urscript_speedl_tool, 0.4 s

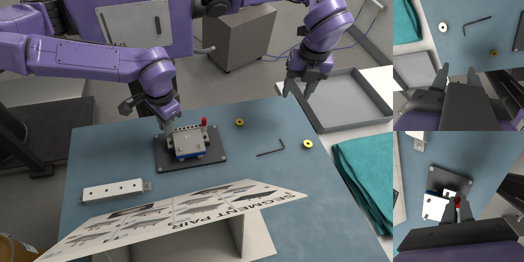R -95 555 409, 1 100 0, -65 0 76, 13. L 264 496 480, 0 100 0, -99 0 16, 46. Base. Camera 1537, -2 81 58, 100 2 0

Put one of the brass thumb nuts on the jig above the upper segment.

speedl(in_tool([0.013, 0.006, -0.068, 0.00, 0.00, 0.00]), a=5) # right
rq_move(188) # right
speedl(in_tool([0.026, 0.139, 0.072, 0.00, 0.00, -0.50]), a=5) # left
rq_move(130) # left
set_base([0.000, 0.000, 0.000])
